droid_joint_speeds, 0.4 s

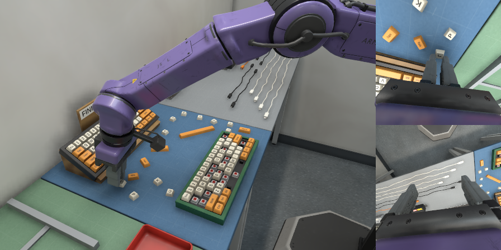R joints 145 31 70 114 105 101 -140, 354 -58 1145, 0 0 -100, 0 100 0, 94. L joints 113 37 -4 52 6 -55 0, 588 581 859, 17 5 -98, -28 96 0, 14. Torso joints 742. Camera 195 877 1320, 45 -69 -56, -84 -54 0

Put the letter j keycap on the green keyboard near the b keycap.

[-0.01, -0.01, 0.00, -0.02, 0.00, 0.00, -0.01, 0.00, 1.08, 0.18, -0.20, 1.44, -0.77, 0.36, -1.30, 0.88, -0.001]
